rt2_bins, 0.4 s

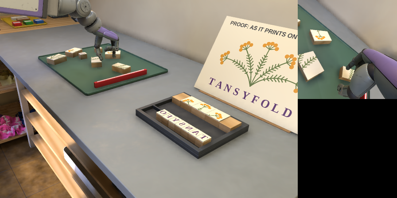R 643 100 68, 0 -1 -100, 100 -3 0, 23, tips 15 19 122, 15 76 123, 6 36 87, -8 32 78, -18 32 71. Base. Camera 99 -868 443, 55 70 -46, 79 -61 2

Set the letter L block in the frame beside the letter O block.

0 122 213 128 128 127 127 194 128 128 128 128 128 128 128 128 128 128 128 128 128 128 128 128 128 128
